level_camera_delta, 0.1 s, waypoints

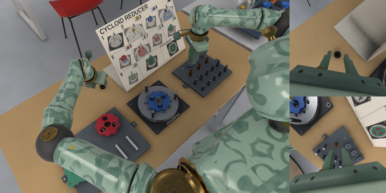R 198 637 624, 0 100 0, -31 0 95, 25. L -219 706 555, 9 90 43, 98 0 -21, 40. Base. Camera 754, -2 83 56, 100 2 0

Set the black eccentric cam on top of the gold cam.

R500500500 L502517501499500500500 B500500500
